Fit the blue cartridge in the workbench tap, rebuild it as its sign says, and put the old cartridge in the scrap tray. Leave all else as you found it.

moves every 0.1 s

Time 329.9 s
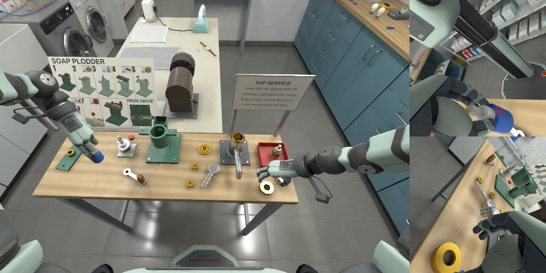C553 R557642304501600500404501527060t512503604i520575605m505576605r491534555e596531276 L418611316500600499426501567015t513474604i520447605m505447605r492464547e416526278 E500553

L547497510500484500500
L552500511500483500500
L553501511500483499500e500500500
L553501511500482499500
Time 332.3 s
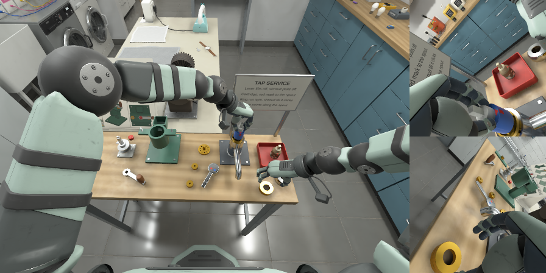C553 R557642304501600500404501527060t512503604i520575605m505576605r491534555e595531276 L532617343503600499405502470015t513474604i520447605m505447605r492464547e460536293 E500553

hold
hold
L499499499
L499501501500501499500
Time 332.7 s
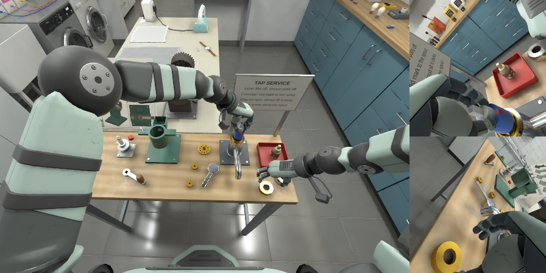C553 R557642304501600500404500527060t512503604i520575605m505576605r491534555e595531276 L532617343503600499405503470015t513474604i520447605m505447605r492464547e460536293 E500553

L498503502
L498504501500500499500
L499504498
L499504498
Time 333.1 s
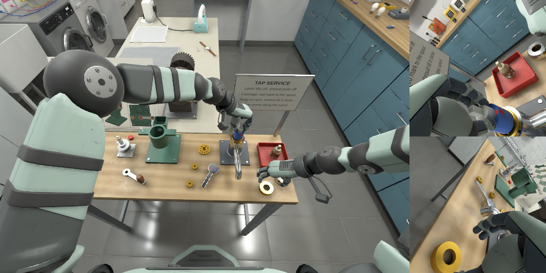C553 R557642304501600500404501527060t512503604i520575605m505576605r491534555e595531276 L532619344504600499405504470015t513474604i520447605m505447605r492464547e460538294 E500553

L499504498
L499504498
L499504499
L499504499
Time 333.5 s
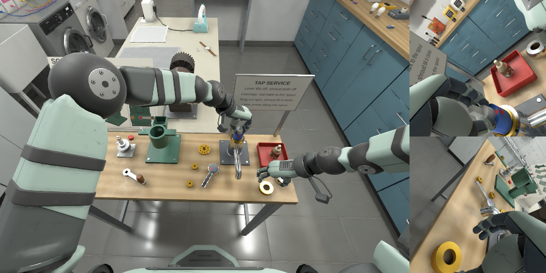C553 R557642304501600500404501527060t512503604i520575605m505576605r491534555e595531276 L532621344504600499405504470015t513474604i520447605m505447605r492464547e460539295 E500553

L499505498
L499505498
L499504499
L499504499
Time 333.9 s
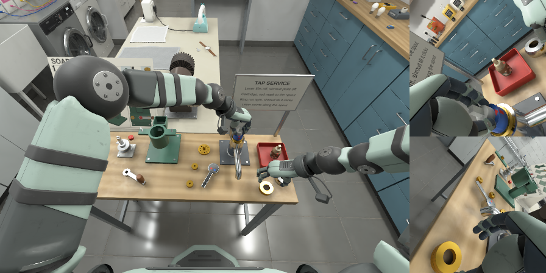C553 R557642304501600500404501527060t512503604i520575605m505576605r491534555e595531276 L532624344504600499405503470015t513474604i520447605m505447605r492464547e461541295 E500553

L499504498
L499504498
L499504499
L499504499
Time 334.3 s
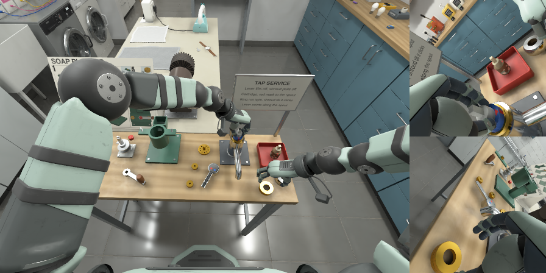C553 R557642304501600500404501527060t512503604i520575605m505576605r491534555e595531276 L532626344504600499405504470015t513474604i520447605m505447605r492464547e461542296 E500553

L499504498
L499504498t501479492m500512494
L499504499
L499504499
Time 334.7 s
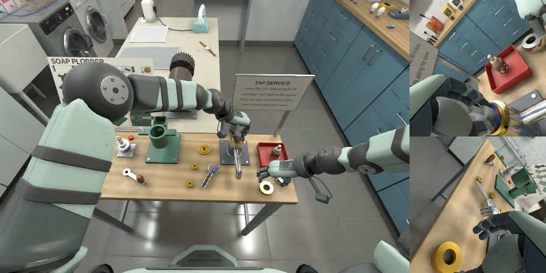C553 R557642304501600500404501527060t512503604i520575605m505576605r491534555e595531276 L532628344504600499405504470015t512475604i520448605m505447605r492464547e461543296 E500553

L498503499
L499499499
hold
L499499499
